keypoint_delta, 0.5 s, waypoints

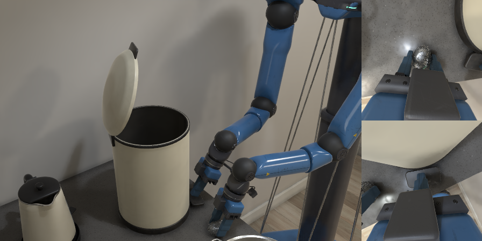R 44 936 1102, -46 87 -16, -32 1 95, 0. L 112 945 943, -34 93 -12, -33 0 94, 46. Camera 968, 0 50 87, 100 1 0

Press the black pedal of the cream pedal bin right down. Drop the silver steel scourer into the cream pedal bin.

R499510500503502502503502502 L499481497503500497499501507
